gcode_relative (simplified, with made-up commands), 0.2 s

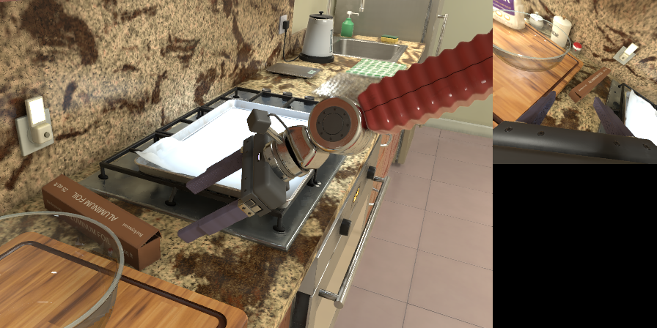R 466 453 140, 53 58 -62, 84 -48 26, 95. Camera -106 695 530, 77 -46 -44, -49 -87 5

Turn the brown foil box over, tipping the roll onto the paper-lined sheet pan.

G91 G1 X17.7 Y6.8 Z-25.5 A7.0 B1.7 C-9.6 S92.0
